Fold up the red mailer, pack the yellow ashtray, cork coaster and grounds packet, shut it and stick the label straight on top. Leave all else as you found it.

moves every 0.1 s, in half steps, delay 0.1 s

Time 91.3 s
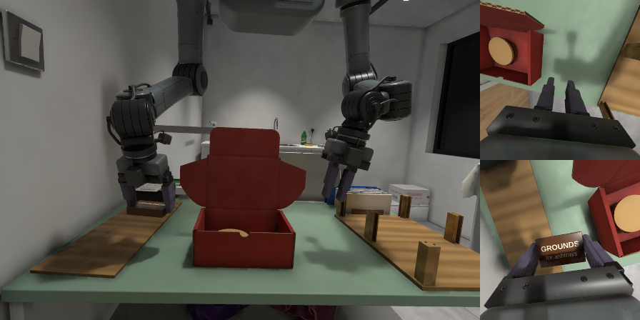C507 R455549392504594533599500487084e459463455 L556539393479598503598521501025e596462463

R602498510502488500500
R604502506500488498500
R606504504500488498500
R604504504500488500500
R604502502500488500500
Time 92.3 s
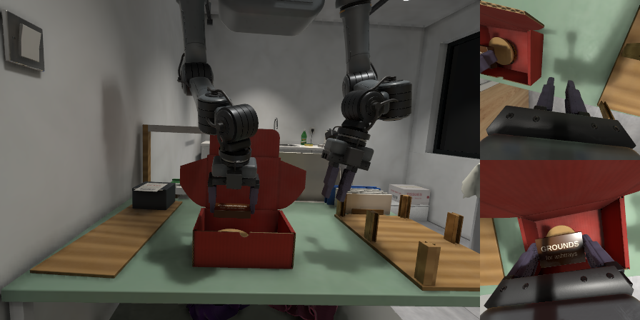C507 R497549395498594534600500504084e463464451 L555539393479598503598521501025e596462463

hold
hold
R500542502
R502580504
R498570502
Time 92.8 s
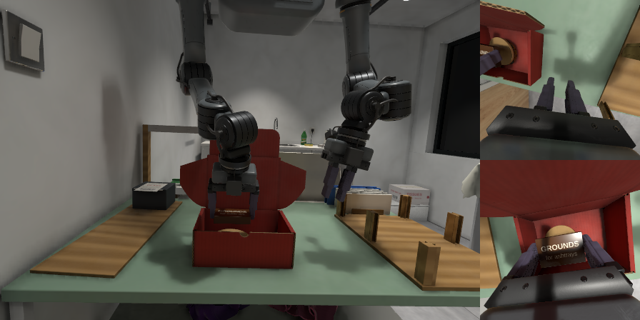C507 R497558395498594534600500504084e462464447 L556539393479598503598521501025e596462463

R498540500500500500510
R500518500
hold
R500500500
hold
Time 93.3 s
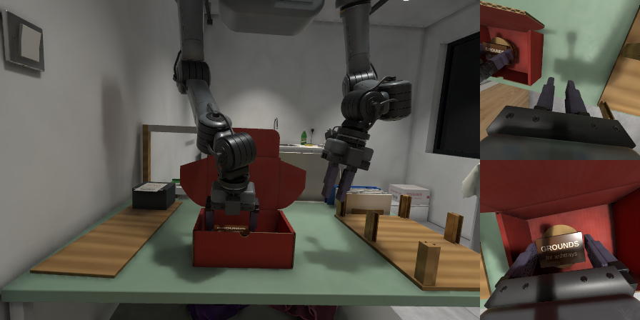C507 R497564395498594534600500504094e462464443 L556539393479598503598521501025e596462463

hold
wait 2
R500468500
R496436500
R486422501
R472422500
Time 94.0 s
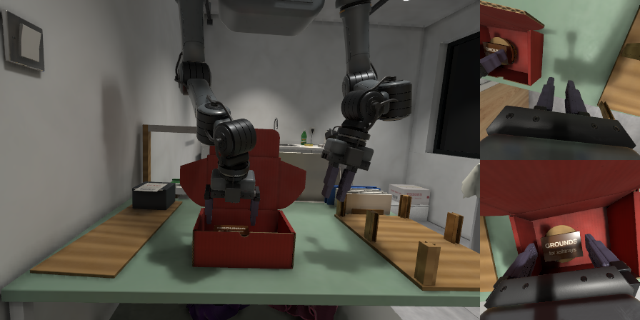C507 R496552395498594534600500504094e462464451 L556539393479598503598521501025e596462463

R444442498
R418464496500500500460
R406476497498500500460
R410480499496500500460
R424482502484500501500
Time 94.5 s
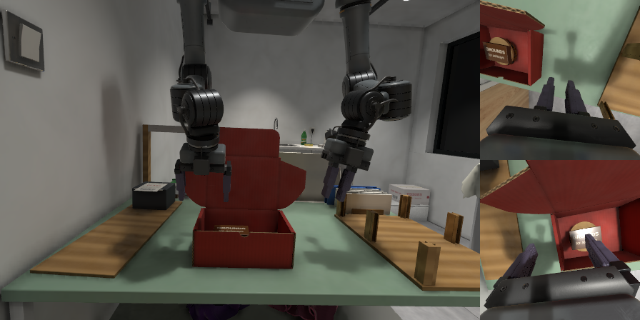C507 R475542394499595532600500504083e461463460 L556539393479598503598521501025e596462463

R438484503472500500460
R443486506466500499460
R448486504464500499460
R449484506464500499460e417468564
R453484508466500497500e409460561
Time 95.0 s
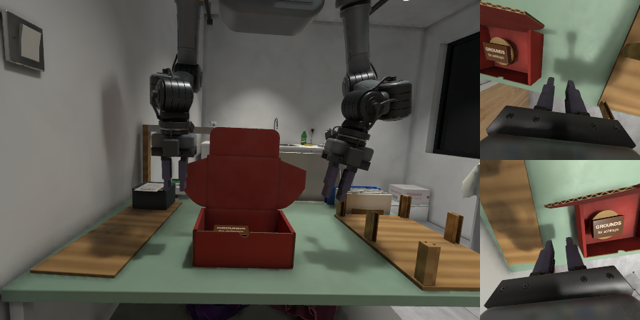C507 R459537395500600502600500504011e446457478 L556539393479598503598521501025e596462463

R459484515471500492500
R466486521475502484500 L502498506498500500476
R476490530482502477500 L504492530489496507500
R483492539488500469500 L502482556479490514500
R496494546493502465500 L500478572475488518500
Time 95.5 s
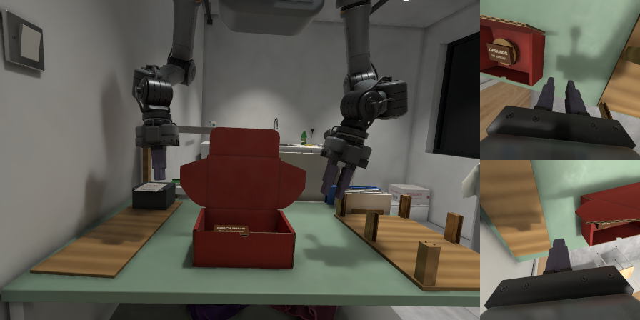C507 R451534402517597481599483504000e443448492 L556537399474596494597526503011e603458475

R505496542495502465500 L493476570472490520500
R515498537493502465500 L479480567474490522500
R519498534492502467500 L467486562476492524500
R515498519496502480500 L477492538485494515500
L493498512
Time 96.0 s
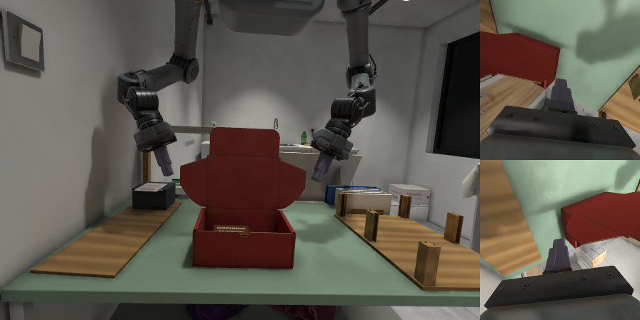C507 R454533412543587475590457504000e442445495 L551533416459587473590543504000e611444500

R500500496
hold
hold
hold
hold
R516500501 L484500501
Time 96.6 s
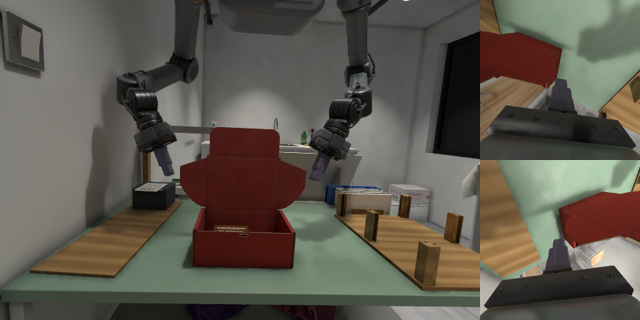C507 R454533411543587475590456504000e442445495 L551533415459587472590543504000e611444500

R530500500 L470500502
R528500498 L470500500
R521500494 L480500494
R519500487 L481500489
R519500483500498498500 L481500483
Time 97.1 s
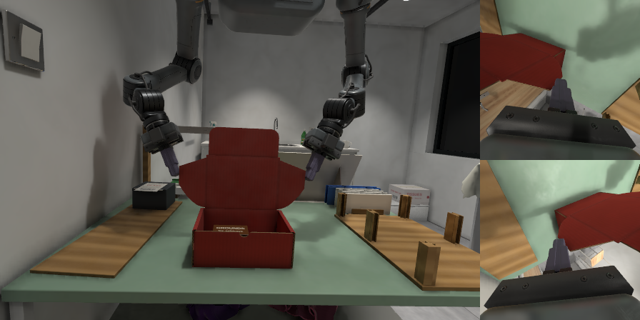C507 R459533411542587475590457503000e445446496 L546533414460587472590542504000e607446499

R520500479 L482500479
R522500476 L480500476
R524500472 L478500474
R520502469 L482502471
R522504470e510520473 L480504468
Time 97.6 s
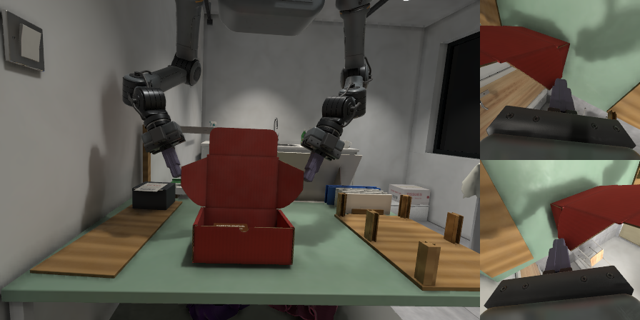C507 R462532404543587475590457504000e445450490 L543532407460587472590543504000e604450494

R526502472 L476502470
R536502477 L466502475
R544502479 L458502477
R545502485 L457502483
R539500493 L467500489
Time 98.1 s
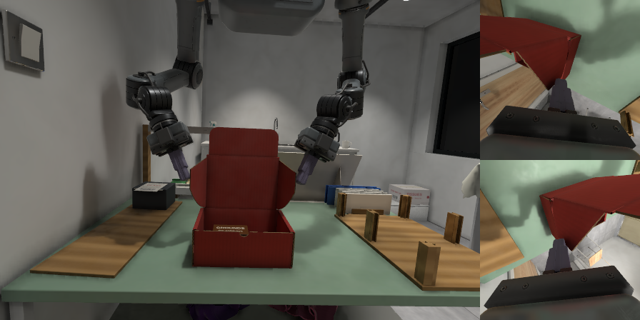C507 R471533396543587475590456504000e450453486 L535533399459587472590543504000e598455487

R496500496 L506500496
R454500496 L546500502
R436500501 L564500505
R441498512 L557498514
R467490538 L529490540
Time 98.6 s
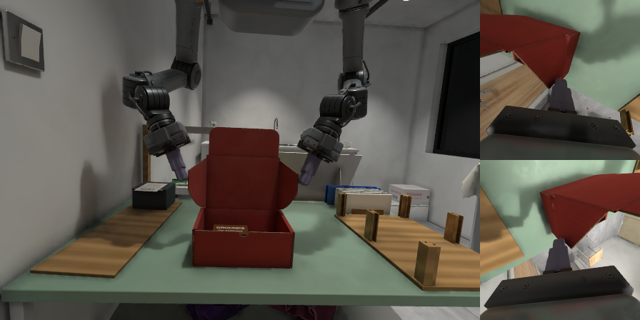C507 R464533396543587475590456504000e444453485 L542533399459587472590543504000e603453489

R495482562500498500500e512470551 L501482562
R514482553496490502500 L482482553496508498500
R524486526492482505500 L476484524490518495500
R525486508487480507500 L471486506488522493500
R527488512490480505500 L475488510490520493500
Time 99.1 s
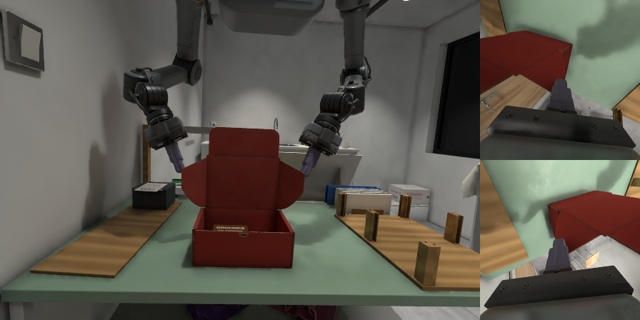C507 R465528406543587476590459514000e447447495 L540528410459587472591541494000e606448496

R515494511494488504500 L483494511494512496500
L494498502
hold
hold
hold
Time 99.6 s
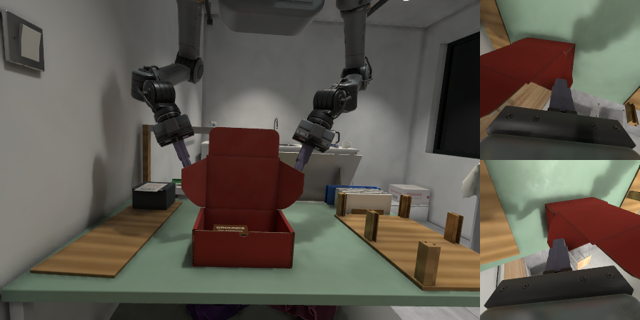C507 R467527408543587475590462522000e447445496 L538527411459587472591538486000e606448496

hold
L500500498
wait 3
R517498507 L479498506
R535498513500498500500 L459498511
R537500511 L457500511
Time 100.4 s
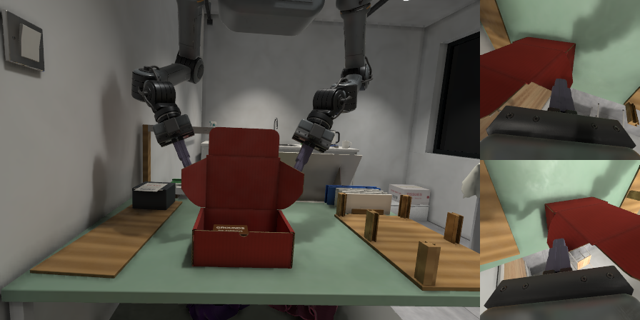C507 R470527409543587475590462522000e449445498 L535527411459587472591538486000e604448497

R532500504 L466500501
R528500502 L472500500
R524500500 L478502498
R515504483 L487504483
R513508467 L493508465
